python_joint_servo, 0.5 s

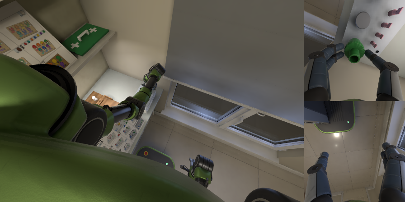R joints -1 -38 112 0 -108 1, 152 -220 70, 11 0 -99, 99 0 11, 126, tips 0 -75 146, 12 74 147, -12 74 147. L joints 0 27 61 -38 -100 -74, 605 289 154, 2 -1 -100, -33 94 -1, 50, tips 0 34 145, 12 -33 147, -12 -33 146. Torso joints 784. Base. Head 25 62. Camera 91 27 991, 42 20 -88, 42 -91 0
right.servo_j([-0.014, -0.665, 1.962, 0.005, -1.887, 0.010])
right.gripper.move(0.126)
right.move_thumb(0.000, -0.075, 0.146)
right.move_index(0.012, 0.074, 0.147)
right.move_middle(-0.012, 0.074, 0.147)
left.servo_j([0.006, 0.465, 1.072, -0.657, -1.740, -1.284])
left.gripper.move(0.050)
left.move_thumb(0.000, 0.034, 0.145)
left.move_index(0.012, -0.033, 0.147)
left.move_middle(-0.012, -0.033, 0.146)
torso.move(0.784)
base.move(0.000, 0.000, 0.000)
head.move(0.436, 1.082)

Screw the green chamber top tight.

right.servo_j([-0.012, -0.668, 1.964, 0.005, -1.885, 0.008])
left.servo_j([0.007, 0.492, 1.035, -0.645, -1.799, -1.210])
left.gripper.move(0.029)
left.move_thumb(0.000, 0.026, 0.144)
left.move_index(0.012, -0.026, 0.146)
left.move_middle(-0.012, -0.026, 0.145)
head.move(0.437, 1.082)
